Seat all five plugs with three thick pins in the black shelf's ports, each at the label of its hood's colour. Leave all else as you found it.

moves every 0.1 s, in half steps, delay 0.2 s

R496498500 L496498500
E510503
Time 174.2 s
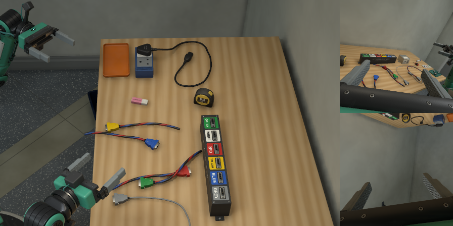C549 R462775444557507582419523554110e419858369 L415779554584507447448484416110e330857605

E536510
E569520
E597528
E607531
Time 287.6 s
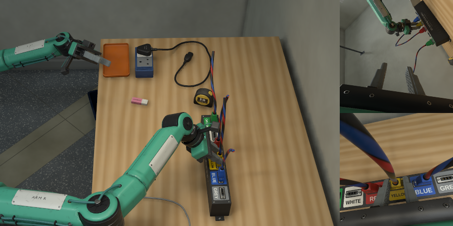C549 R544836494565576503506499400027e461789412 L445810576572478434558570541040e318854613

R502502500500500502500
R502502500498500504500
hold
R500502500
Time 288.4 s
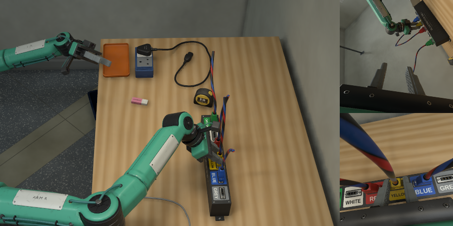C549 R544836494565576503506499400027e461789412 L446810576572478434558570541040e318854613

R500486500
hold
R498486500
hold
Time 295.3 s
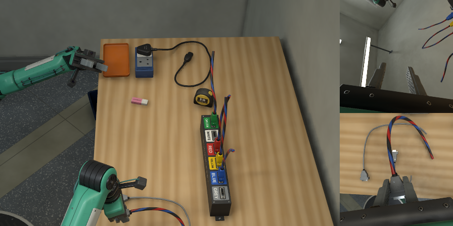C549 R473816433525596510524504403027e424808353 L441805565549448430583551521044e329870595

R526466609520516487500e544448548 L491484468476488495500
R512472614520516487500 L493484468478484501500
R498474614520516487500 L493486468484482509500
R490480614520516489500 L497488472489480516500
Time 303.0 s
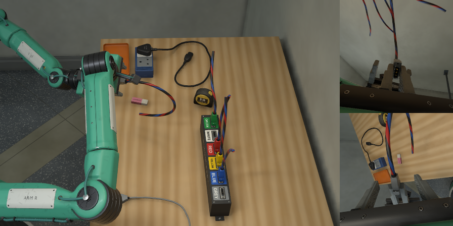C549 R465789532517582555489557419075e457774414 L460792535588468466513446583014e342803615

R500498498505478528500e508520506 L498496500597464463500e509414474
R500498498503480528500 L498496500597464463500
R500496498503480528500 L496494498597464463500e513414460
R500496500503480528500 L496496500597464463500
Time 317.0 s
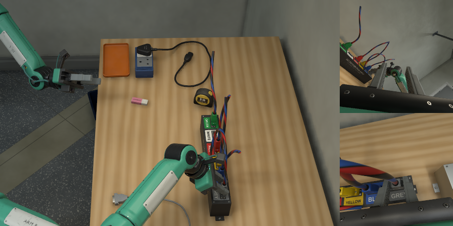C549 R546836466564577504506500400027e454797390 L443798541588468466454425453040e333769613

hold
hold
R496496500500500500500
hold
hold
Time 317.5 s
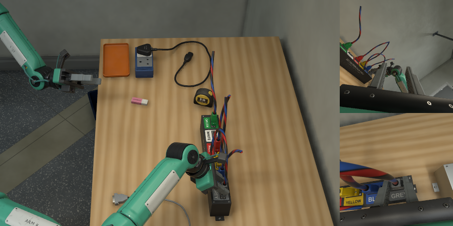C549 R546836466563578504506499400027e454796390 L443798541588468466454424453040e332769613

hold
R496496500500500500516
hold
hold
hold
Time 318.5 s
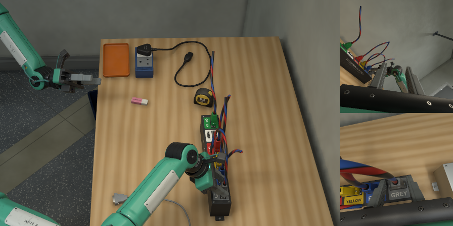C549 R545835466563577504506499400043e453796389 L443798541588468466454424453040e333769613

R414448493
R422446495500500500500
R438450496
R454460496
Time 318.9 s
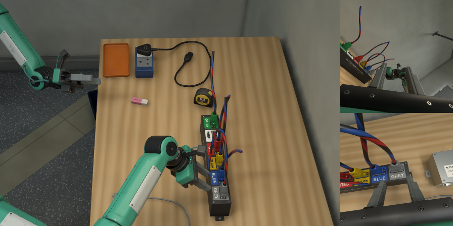C549 R530825465564577504506500400043e449795382 L442798541588467466454425453040e333769613

R472474499
hold
hold
hold
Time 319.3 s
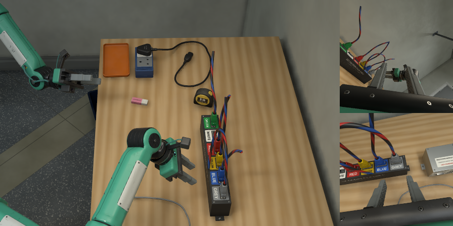C549 R520817464564577504507500400043e447794379 L442798541588468466454425453040e333769613

hold
hold
hold
hold
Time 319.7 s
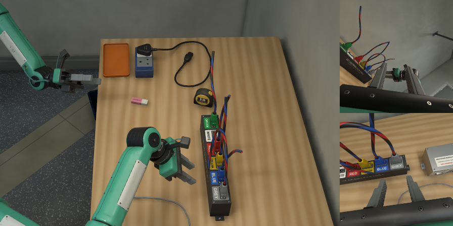C549 R520817464564577504506500400043e447794379 L443798541588468466454424453040e333769613

hold
hold
hold
hold
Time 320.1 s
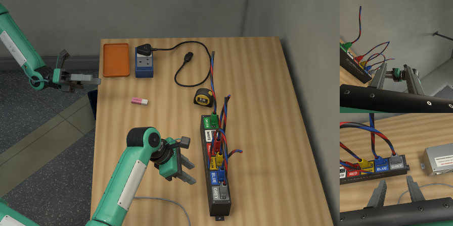C549 R520817464564577504506500400043e447794379 L443798541588468466454424453040e333769613

hold
hold
hold
hold
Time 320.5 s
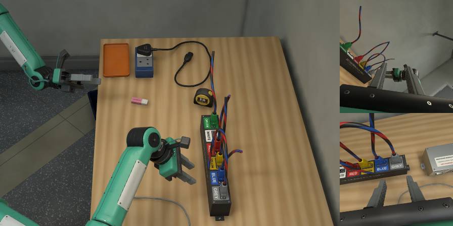C549 R520817464564577504506500400043e447794379 L443798541588468466454424453040e333769613

done
